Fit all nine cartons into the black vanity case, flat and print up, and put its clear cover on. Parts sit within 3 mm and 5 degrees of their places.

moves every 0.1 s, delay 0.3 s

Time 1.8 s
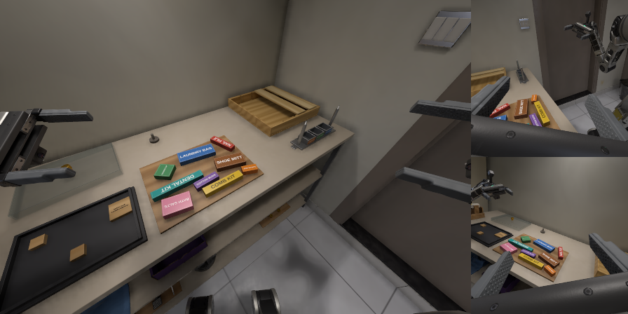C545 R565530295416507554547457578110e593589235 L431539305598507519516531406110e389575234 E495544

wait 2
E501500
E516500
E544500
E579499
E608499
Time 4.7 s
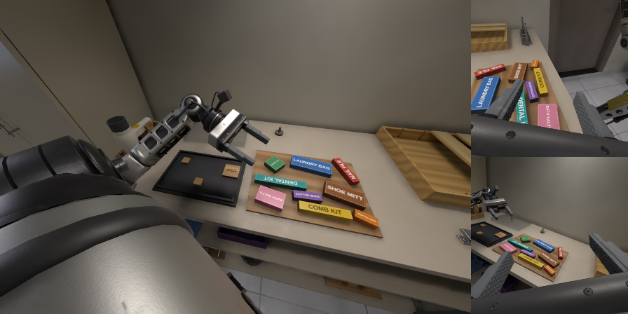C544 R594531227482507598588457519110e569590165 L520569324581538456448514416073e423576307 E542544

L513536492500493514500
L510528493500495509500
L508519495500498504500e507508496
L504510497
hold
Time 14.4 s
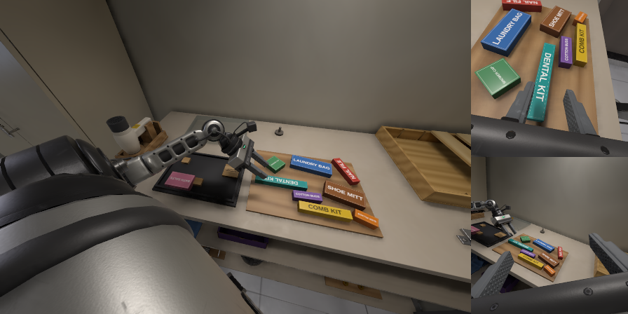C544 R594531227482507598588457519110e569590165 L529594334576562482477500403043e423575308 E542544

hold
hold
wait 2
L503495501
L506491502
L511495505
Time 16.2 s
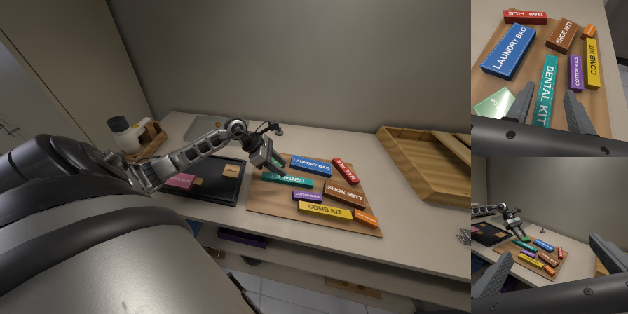C544 R594531227482507598588457519110e569590165 L543595337577562482478500403043e440579314 E542544

L511517497
L507516499
L502513499
L500509500
L500505500
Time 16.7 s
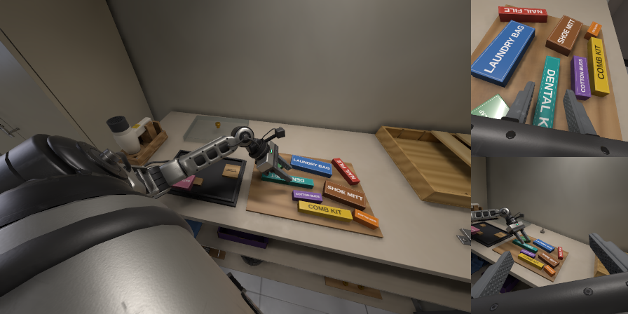C544 R594531227482507598588457519110e569590165 L549602336577561482477500403043e444582312 E542544

L500502500
hold
hold
L500500500500500500483
hold
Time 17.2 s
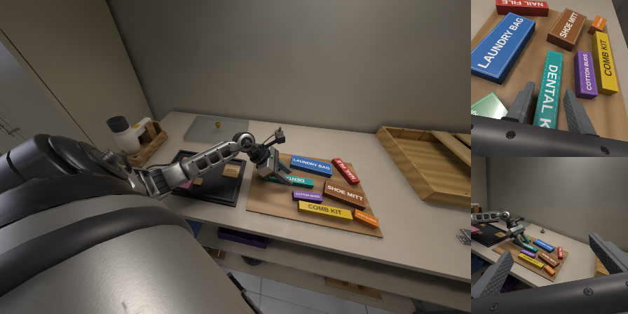C544 R594531227482507598588457519110e569590165 L550605336577561482478500403043e444583312 E542544

hold
hold
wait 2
L500484500
L499469502500499500500e501494508
L490465510500495500500e494492507
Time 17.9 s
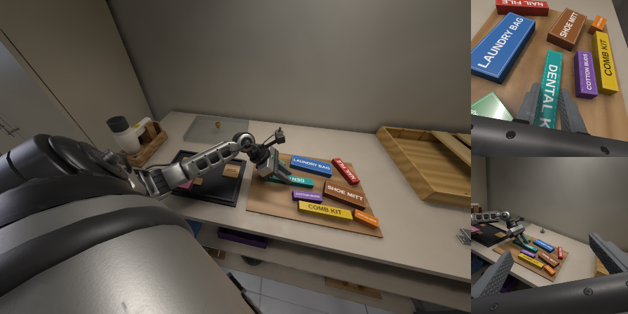C544 R594531227482507598588457519110e569590165 L550605336577561482478500403028e444583312 E542544

L480471518500490500500
L468479525500486500500
L461487528500483500500
L457494528500482500500
L457498526500482500500e466493484
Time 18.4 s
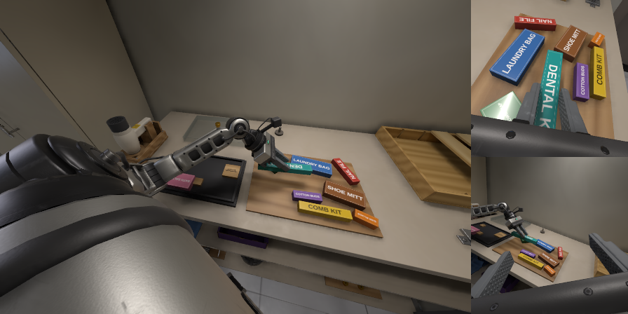C544 R594531227482507598588457519110e569590165 L544591341579561490488500401028e441580314 E542544

L456499524500482500500e469494480
L456500522500482500500e471495478
L455500519500482500500e474496475
L455501516500481500500
L455501514500481501500
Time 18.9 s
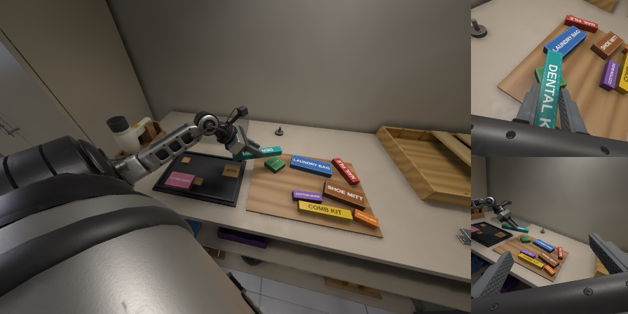C544 R594531227482507598588457519110e569590165 L518589356577561519524500403028e419574305 E542544

L455501512500482501500
L455501509500482500500
L455501506500481500500
L455500504500481500500
L455500502500482500500
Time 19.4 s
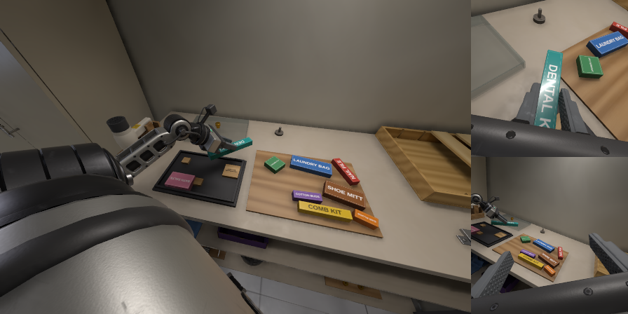C544 R594531227482507598588457519110e569590165 L494589363566561543555500416028e409575289 E542544

L454501499500482501500
L454501497500481501500
L455500494500481500500
L455501491500482500500
L454503489500482500500
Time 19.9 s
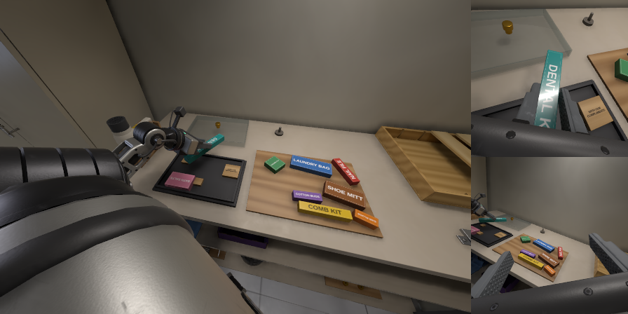C544 R594531227482507598588457519110e569590165 L472589364550561561578500437028e408577274 E542544

L456505487500482500500
L463511486500484500500
L471517487500487500500
L482518491500491500500
L491516495500495501500
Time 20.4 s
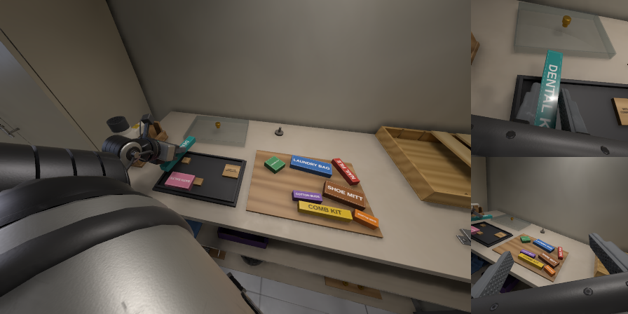C544 R594531227482507598588457519110e569590165 L447591358525561575595500469028e412580251 E542544

L498510498
hold
L500500500
hold
hold
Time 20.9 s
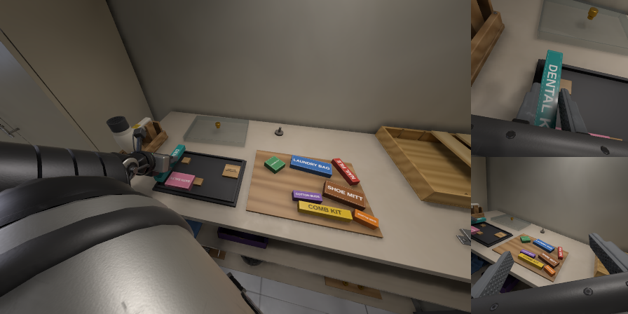C544 R594531227482507598588457519110e569590165 L442598355518561577597500477028e417581244 E542544

L501501501
L501502501
L501503501500499499500
L500504500
L500506500
L501508500
L501508500
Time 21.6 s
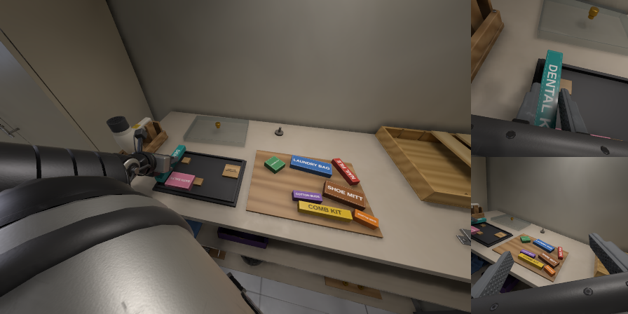C544 R594531227482507598588457519110e569590165 L442599356518561577598500478028e417582244 E542544

L500508500
L500507499
L501507499
L500507500
L500506500
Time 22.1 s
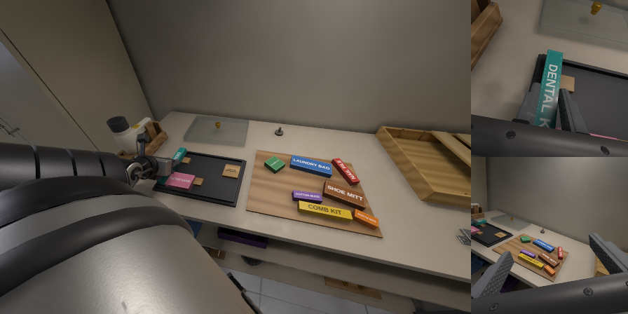C544 R594531227482507598588457519110e569590165 L442603356518561577598500478028e419582243 E542544

hold
hold
L500500500
L500493500e492497505
L500488500e491496505
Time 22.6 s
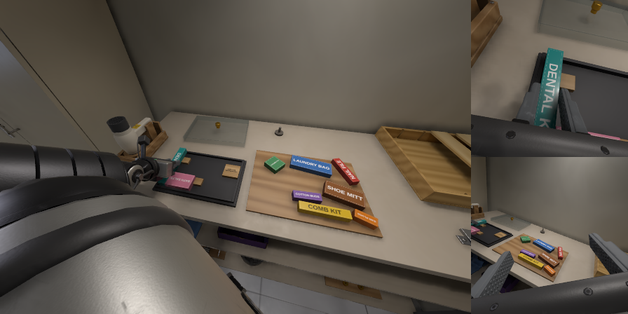C544 R594531227482507598588457519110e569590165 L442604356518560578598500478028e420583243 E542544

L500487500e494497504
L500493500e498499503
Le499499502
L500499500
hold
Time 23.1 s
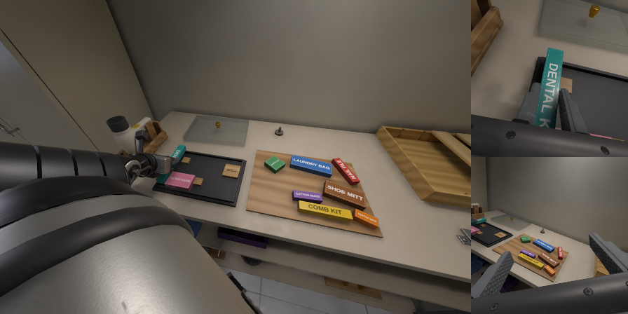C544 R594531227482507598588457519110e569590165 L442599356518561577598500478028e417581244 E542544

hold
hold
L500499500496501501500
L499498500494501502500
hold
L500500500498500501500
